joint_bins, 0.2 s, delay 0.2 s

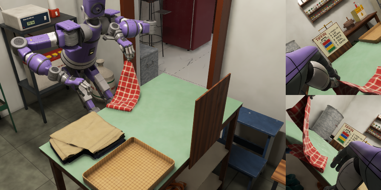R joints 114 114 -110 128 163 -9 -92, 399 -351 882, 45 21 -87, 78 37 50, 44, tips 14 17 124, 21 76 125, 4 76 125, -13 77 121. L joints 123 18 -79 127 36 -102 88, 482 -61 1029, 38 -7 -92, -91 17 -39, 0, tips 15 -43 125, 22 -53 126, 6 -49 126, -12 -47 122. Torso joints 351. Base. Camera 1591 -1178 1766, -56 63 -54, 75 66 -2

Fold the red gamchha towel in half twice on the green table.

127 128 129 128 128 128 128 118 128 128 128 128 128 128 128 128 128 128 128 128 153 128 128 116 159 130 132 0 128 128 128 128 128 128 128 128 128 128 128 128 127 128 128 128
